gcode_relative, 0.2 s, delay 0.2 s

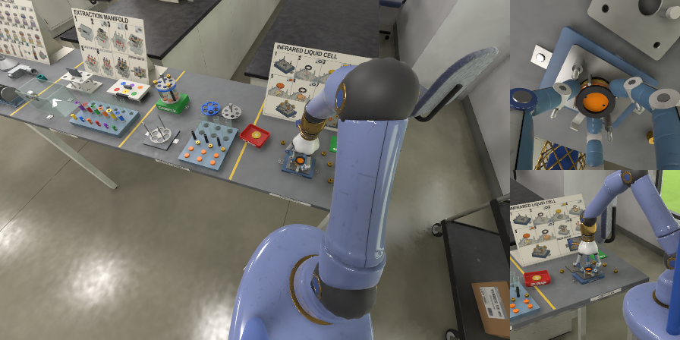R 490 72 40, -1 1 -100, -13 -99 -1, 36, tips 0 -26 146, 22 13 146, -24 13 146. Base. Camera 8 164 701, 52 10 -85, 18 -98 0

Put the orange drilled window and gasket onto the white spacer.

G91 G1 X0.0 Y0.0 Z0.0 A0.0 B0.0 C0.0 S37.3
M100 (thumb) 0.0 -4.1 1.1
M100 (index) 5.2 2.0 1.1
M100 (middle) -5.0 3.0 1.1
